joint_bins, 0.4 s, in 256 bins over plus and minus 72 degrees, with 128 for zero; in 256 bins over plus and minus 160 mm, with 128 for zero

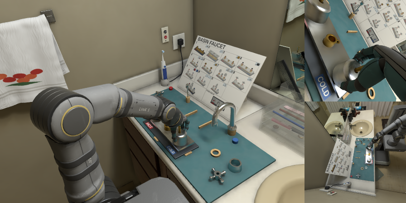R joints 86 -6 18 132 10 18 -10, 224 -346 72, 0 0 -100, 42 -91 -1, 48, tips 13 8 104, 20 69 105, 6 69 105. Torso joints 450. Base. Camera -302 -14 630, 77 -35 -54, -47 -87 -11

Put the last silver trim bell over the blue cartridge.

128 128 128 128 128 128 128 131 128 119 129 129 133 129 128 133 129 128 128 128 128
